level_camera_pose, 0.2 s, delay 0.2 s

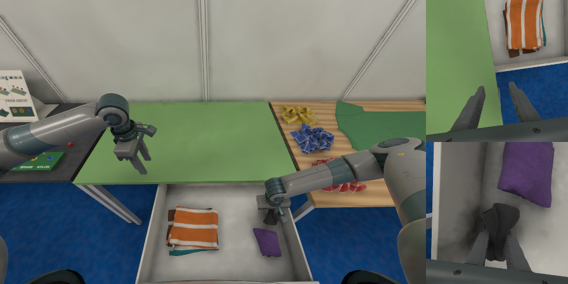R 276 802 255, 17 99 0, -99 17 -1, 27. L -263 514 342, 0 100 1, 1 1 -100, 51. Base. Head 0 48. Camera 1467, 0 75 67, 100 0 0
R569701314517599500401517499027 L434629335500600501501501400051 B500500500 E500500

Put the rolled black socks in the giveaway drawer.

R571703314517599500402517499026
